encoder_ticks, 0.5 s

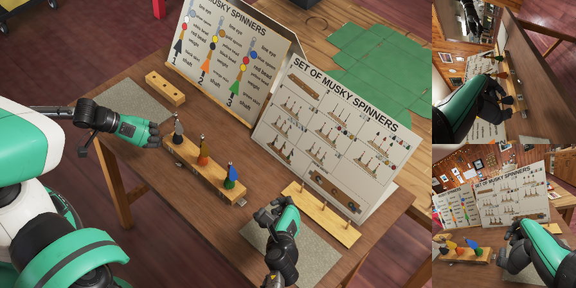R joints 67 88 -84 111 -45 16 -172, 488 -258 155, 12 81 -58, 99 -14 1, 9, tips 18 30 106, 18 64 107, 7 44 74, -10 40 66, -22 39 59. L joints 14 59 -31 132 40 -45 -32, 442 139 93, 63 10 -77, -24 97 -6, 18, tips 15 -24 124, 15 -70 126, 6 -44 75, -10 -40 66, -21 -39 60. Torso joints 312. Base. Camera -10 -590 1181, 42 43 -80, 72 -69 1
2816,3049,1095,3316,1530,2227,94,9,18,30,106,18,64,107,7,44,74,-10,40,66,-22,39,59,2212,2721,1692,3552,2507,1539,1685,18,15,-24,124,15,-70,126,6,-44,75,-10,-40,66,-21,-39,60,312,0,0,2048

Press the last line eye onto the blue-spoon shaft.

2816,3049,1095,3315,1531,2228,94,9,18,30,106,18,64,107,6,44,74,-10,40,66,-21,40,59,2263,2557,1572,3447,2356,1517,1617,18,15,-23,124,15,-70,126,6,-43,74,-10,-40,66,-21,-39,59,312,0,0,2048
